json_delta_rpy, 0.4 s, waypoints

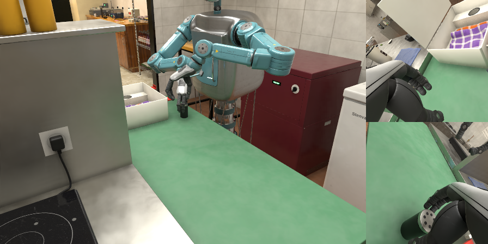R 342 102 56, 0 0 -100, 70 71 0, 64, tips 15 7 124, 21 86 126, 4 86 126. L 448 255 183, 0 1 -100, -87 50 0, 45, tips 15 -17 125, 21 -77 126, 4 -76 125. Base. Camera 998 1223 601, -45 -78 -44, -86 51 -3

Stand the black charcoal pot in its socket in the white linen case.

{"right": {"position": {"x": -0.3, "y": 0.6, "z": -0.5}, "grip": 0.53, "thumb": {"thumb_x": 0.1, "thumb_y": 8.1, "thumb_z": 0.0}, "index": {"index_x": 0.0, "index_y": -6.4, "index_z": 0.0}, "middle": {"middle_x": 0.0, "middle_y": -7.3, "middle_z": 0.0}}, "left": {"position": {"x": 0.4, "y": -0.6, "z": -0.1}, "rotation": {"roll": -0.4, "pitch": -0.1, "yaw": -0.5}, "thumb": {"thumb_x": 0.1, "thumb_y": -0.2, "thumb_z": 0.4}, "middle": {"middle_x": 0.2, "middle_y": -0.3, "middle_z": 0.1}}, "base": {"forward": 0.0, "left": 0.2, "turn_left": 0.0}}
